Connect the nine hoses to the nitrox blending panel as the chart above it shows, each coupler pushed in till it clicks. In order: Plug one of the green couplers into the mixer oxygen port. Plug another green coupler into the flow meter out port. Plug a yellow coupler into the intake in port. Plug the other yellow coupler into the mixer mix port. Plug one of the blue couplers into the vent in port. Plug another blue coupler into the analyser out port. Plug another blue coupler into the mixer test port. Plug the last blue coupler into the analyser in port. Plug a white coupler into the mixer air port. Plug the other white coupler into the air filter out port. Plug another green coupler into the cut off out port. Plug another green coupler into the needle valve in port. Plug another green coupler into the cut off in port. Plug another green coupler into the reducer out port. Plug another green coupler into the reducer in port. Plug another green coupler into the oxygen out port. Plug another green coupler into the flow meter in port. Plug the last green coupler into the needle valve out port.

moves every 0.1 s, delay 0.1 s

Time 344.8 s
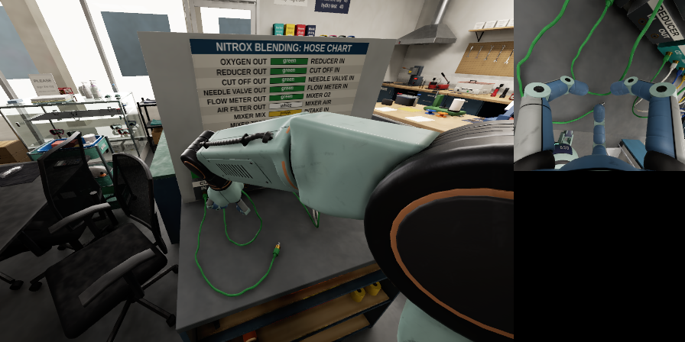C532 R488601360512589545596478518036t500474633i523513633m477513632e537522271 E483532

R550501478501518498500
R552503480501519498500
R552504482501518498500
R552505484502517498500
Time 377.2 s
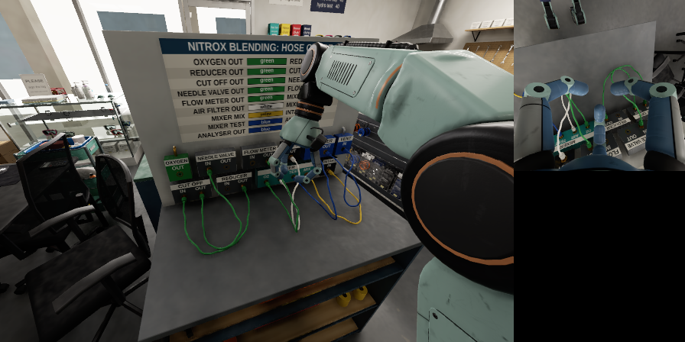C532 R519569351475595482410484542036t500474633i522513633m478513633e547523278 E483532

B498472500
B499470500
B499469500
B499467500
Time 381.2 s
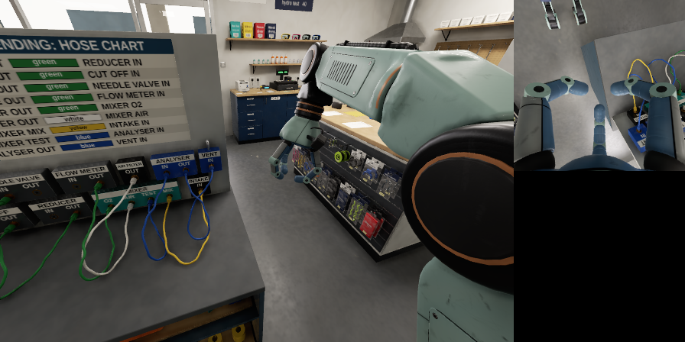C532 R519569351475595481410484542036t500474633i522513633m478513633e546523278 E483532

B499477500
B499478500
B499480500
B500481500
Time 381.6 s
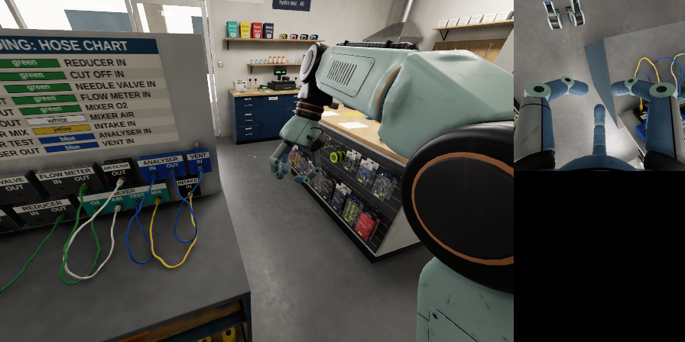C532 R519569351475595481410484542036t500474633i522513633m478513633e546523278 E483532

B500483500
B499485500
B499487500
B500488500
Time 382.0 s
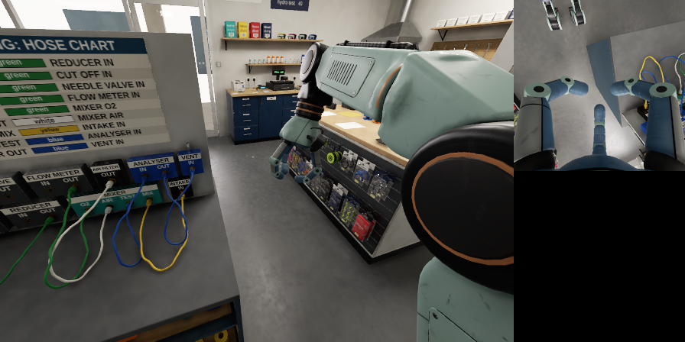C532 R519569351475595481410484542036t500474633i522513633m478513633e546523277 E483532

B500490500
B500492500
B499494500
B499495500
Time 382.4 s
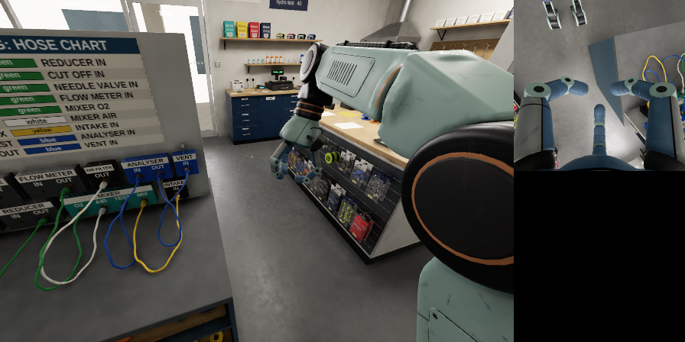C532 R519569351475595481410484542036t500474633i522513633m478513633e545523277 E483532

hold
B501498500
hold
B502497502
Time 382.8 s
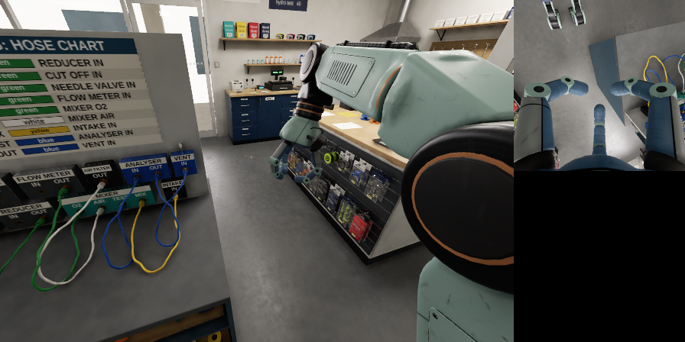C532 R519569351475595481410484542036t500474633i522513633m478513633e545523278 E483532

B503495505
B504493507
B506491508
B508488510
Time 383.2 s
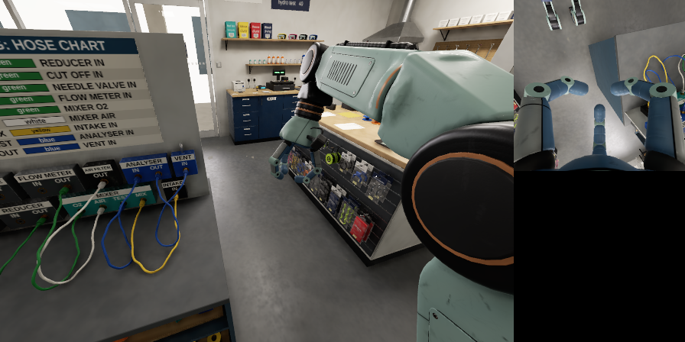C532 R519569351475595481410484542036t500474633i522513633m478513633e545523278 E483532

B509486512
B509485514
B511483515
B512481517
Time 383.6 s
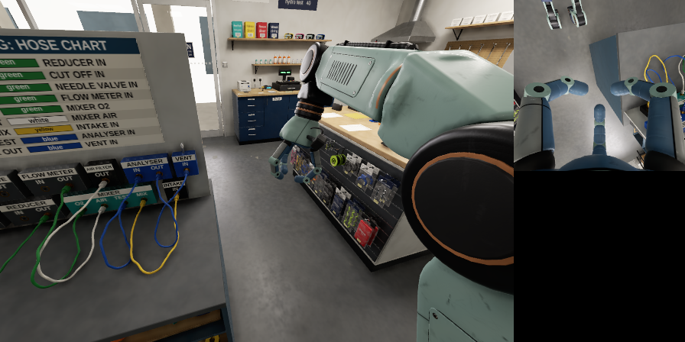C532 R519569351475595481410484542036t500474633i522513633m478513633e545523277 E483532

B514479519
B515478520
B516476522
B516474523
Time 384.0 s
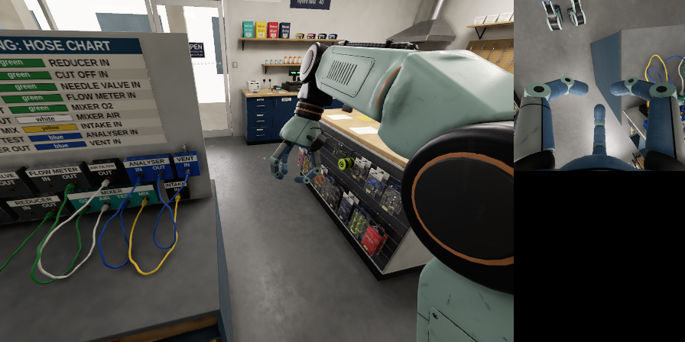C532 R519569351475595482410484542036t500474633i522513633m478513633e546523279 E483532

B517473525
B519471526
B521469528
B521468529
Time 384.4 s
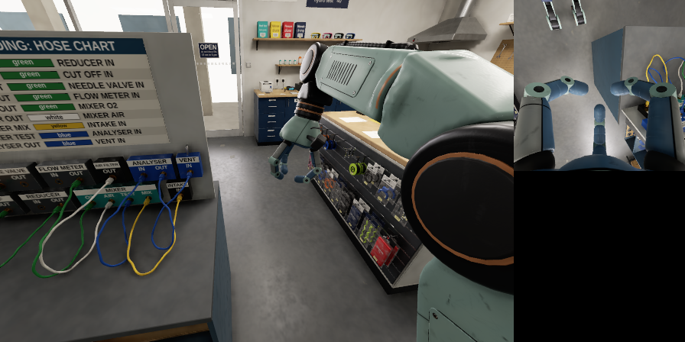C532 R519569351475595482410484542036t500474633i522513633m478513633e545523278 E483532

B521468529
B522467530
B524465532
B524464533
